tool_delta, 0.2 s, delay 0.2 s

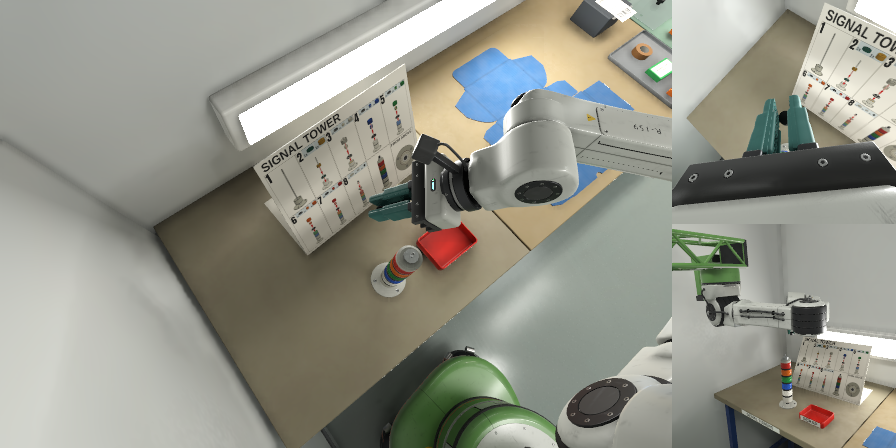R 82 495 203, -70 71 6, 8 0 100, 15. Base. Camera 860, 2 94 33, 100 -2 0

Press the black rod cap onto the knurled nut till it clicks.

R416463491515501486485
